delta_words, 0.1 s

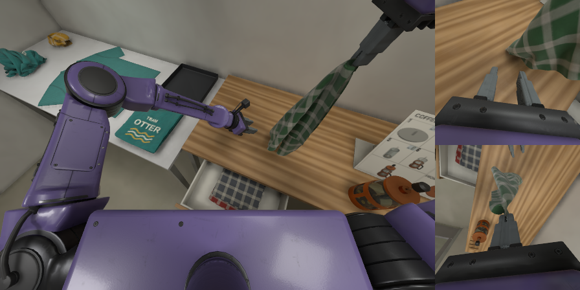R 304 182 305, 5 100 5, -10 -5 99, 2. L 156 547 383, 75 62 22, 28 0 -96, 38. Base. Head 0 62. Camera 1521, 0 88 47, 100 0 0

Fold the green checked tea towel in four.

R left 5 up 28 cw 6 tipleft 10 close 2 L right 0 B500500500
